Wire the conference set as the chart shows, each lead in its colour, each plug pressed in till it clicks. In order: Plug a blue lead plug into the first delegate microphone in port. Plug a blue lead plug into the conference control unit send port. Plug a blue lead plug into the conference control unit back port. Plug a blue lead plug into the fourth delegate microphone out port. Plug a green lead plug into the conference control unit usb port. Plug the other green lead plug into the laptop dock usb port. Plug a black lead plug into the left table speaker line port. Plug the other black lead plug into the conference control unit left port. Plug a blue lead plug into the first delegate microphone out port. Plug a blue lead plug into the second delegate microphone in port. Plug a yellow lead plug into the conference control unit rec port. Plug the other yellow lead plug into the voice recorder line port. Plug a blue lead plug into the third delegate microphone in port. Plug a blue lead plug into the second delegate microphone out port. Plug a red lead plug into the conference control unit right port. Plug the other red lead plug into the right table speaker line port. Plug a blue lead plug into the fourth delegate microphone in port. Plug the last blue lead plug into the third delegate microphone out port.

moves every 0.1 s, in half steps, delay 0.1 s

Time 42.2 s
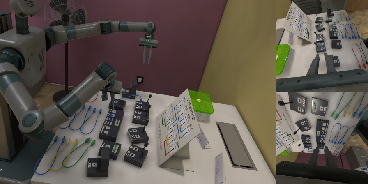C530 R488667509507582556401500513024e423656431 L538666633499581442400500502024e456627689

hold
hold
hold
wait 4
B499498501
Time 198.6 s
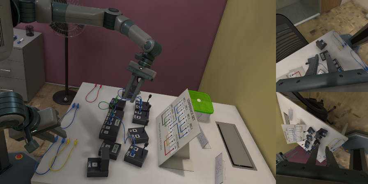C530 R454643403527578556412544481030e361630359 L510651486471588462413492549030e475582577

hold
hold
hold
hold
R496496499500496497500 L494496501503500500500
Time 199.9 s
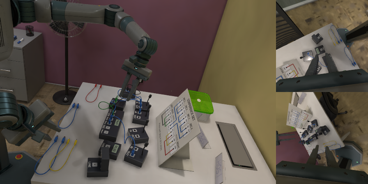C530 R449639403523575561443562446030e358629357 L505650488475596487410482540030e477575570

R464494507492432450500 L458506507554486487500
R462500505493432448500 L455512505554488485500
R462504505493432448500e478500490 L453514503554488485500
R462508505495434447500e475502490 L450520501552488483500
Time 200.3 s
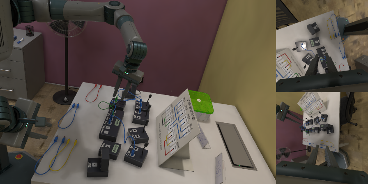C530 R442638404519572567492569428030e355631357 L498651489482597517406478525030e479569556

R461510507496436445500 L450522498551488482500
R461516510497436446500 L447530495548490479500
R460520508499438445500 L445536494546490478500
R460524511499438445500 L444544493543492478500e485532382
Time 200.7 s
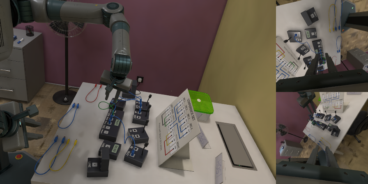C530 R436641405515569571542561433030e349632355 L489656489490589545402483512030e479568538

R457530512500440443500 L441552490540492479500e479540383
R456538513500442443500e463518498 L437562485535494482500
R453544513501444444500e458516497 L433572481530496483500
R451554516500448446500 L428588475520498488500
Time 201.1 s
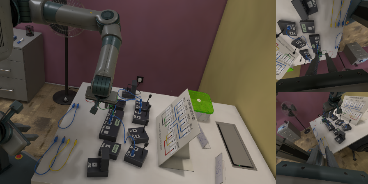C530 R429646407511564576581538456030e344638357 L479665487498575566400494504030e476574518

R448562520502450450500 L425602472513498490500
R447576521503458456500 L422620472
R447586521502468466500 L422630470e456604433
R445598523501480477500 L424640469e450608438
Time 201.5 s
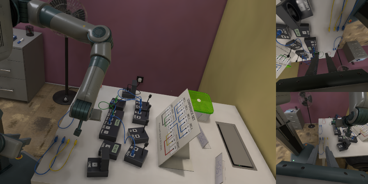C530 R420657409507561579598509484030e334643358 L466682482501567574400500502030e470590503

R446606525 L427642472e441612439
R446622528 L435642478e438612452
R448634530 L446634484e436606461
R453636529 L463606495
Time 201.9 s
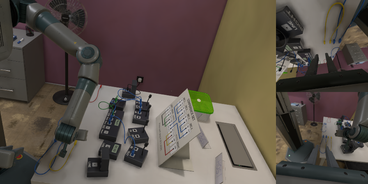C530 R410676413506560580600499493030e322651363 L453708477501567574400500502030e460609493

R463626527 L477574502
R475604521 L491538508
R485580516
R492548509 L501502506
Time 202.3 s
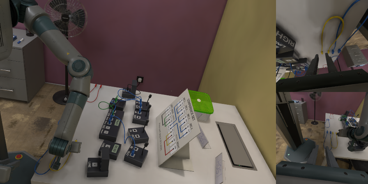C530 R403699418506560580600500493030e314658369 L448723476501567574400500502030e453621490

R496524505 L499500504
R497508503
hold
hold
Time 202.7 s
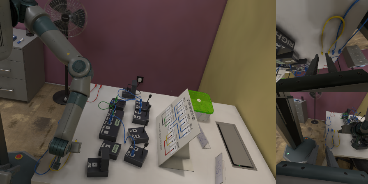C530 R403706418506560580600500493030e314660371 L448724476502568574400500502030e453621490

hold
R500498503
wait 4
R502498504 L502498504
hold
hold
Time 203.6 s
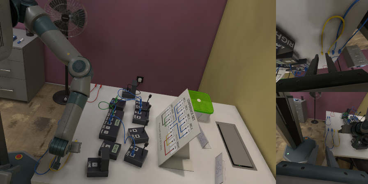C530 R403706419506560580600500493030e314660371 L448724477502568574400500502030e453621490

hold
hold
L498498512500500500491
L499498523
L502504542503500500500
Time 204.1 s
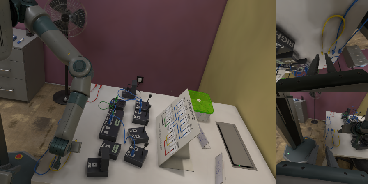C530 R403706419506560580600500493030e314660371 L448724477502568574400500502021e453621491

L503510559504500501500
L503524569507500501500
L501534568509500502500
L500540554507500501500e490550525
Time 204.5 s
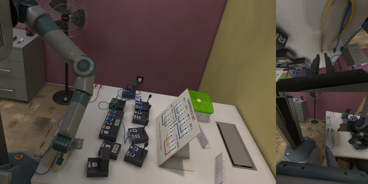C530 R403706419506560580600500493030e314660371 L449726487501565576400500502021e456622496

L500540538506500499500
L499530523
L500518513
hold
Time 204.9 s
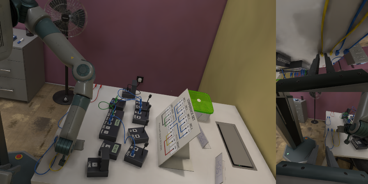C530 R403706419506560580600500493030e314660371 L449733494501563578400500502021e455629500

L499502502
L499502502500500500479
hold
hold
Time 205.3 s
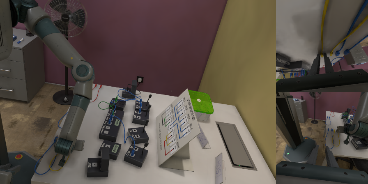C530 R403706419506560580600500493030e314660371 L449733494501562578400500502010e454630500

hold
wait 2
R501496508 L500498503
R505494519 L500488503
R516492541 L506454502
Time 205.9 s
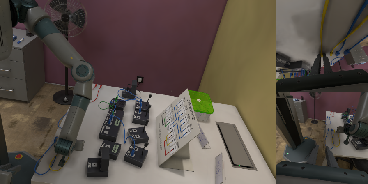C530 R403706419506560580600500493030e314660371 L449733494501562578400500502011e454630500

R527492566 L514418499
R542496591500498500500e551530539 L535386492
R554500608500494500500e572534551 L556374489
R564504621497484500500e601532559 L586380483500504500500
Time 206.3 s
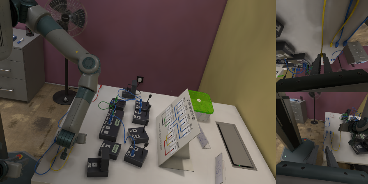C530 R408705431505560580600500494030e318663375 L453719493502563577400500502011e460622503

R570506624497474500500e626522564 L609398483502510501500
R574512627496466499500e647512573 L633426482500524500500
R578518626497464500500e658502582 L648452483500536500500
R582528621497466500500e656492591 L652480487501540498500
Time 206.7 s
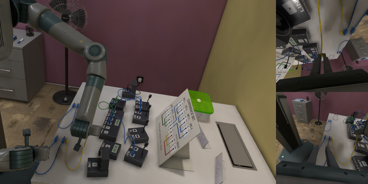C530 R421707453492561579600500510030e338667386 L473702489508563577401499511011e466607504

R583538614498472499500e645484597 L646506492501536498500
R580548598498482499500e622480594 L622528496500524497500
R572556582e597480587 L594542502
R554558557e568486568 L557544503e473560486
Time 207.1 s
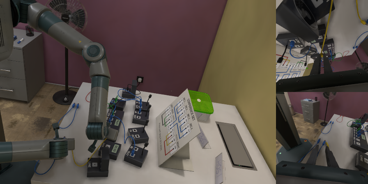C530 R436715472479561577597501526030e364665402 L497704488521563575404499528011e465606501

R535552533e544490551 L529538503e475556490
R517536514 L507526501
R506520505
R502508501 L497504500
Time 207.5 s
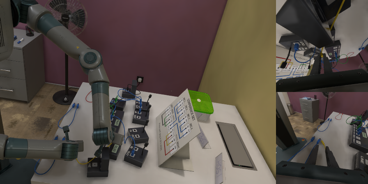C530 R442723478479561576597501526030e374663413 L503710488523563574405500530011e462614500

hold
hold
hold
hold
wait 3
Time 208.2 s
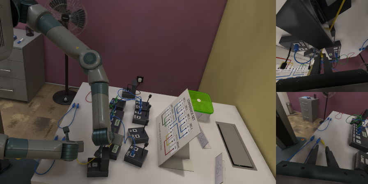C530 R443724478479562576597500526030e374663413 L503711488523563574405500530011e462615500

hold
R497498497 L496498499
hold
hold
R497498500 L497496500
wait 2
R497494500 L497488500
